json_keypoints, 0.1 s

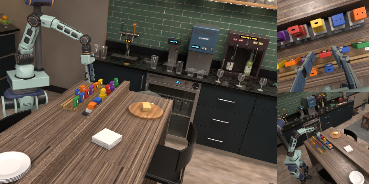R 457 343 173, 15 11 -98, 63 -78 0, 56. Base. Camera 2030 -442 842, -73 57 -39, 57 81 12
{"arm": {"points": [439.5, 329.2, 290.6, 433.2, 372.5, 172.6, 480.8, 313.4, 172.8]}, "base": [0.0, 0.0, 0.000]}

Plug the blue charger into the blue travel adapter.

{"arm": {"points": [402.4, 300.7, 275.8, 395.1, 343.5, 157.7, 442.7, 284.5, 157.7]}, "base": [0.0, 0.1, 0.000]}
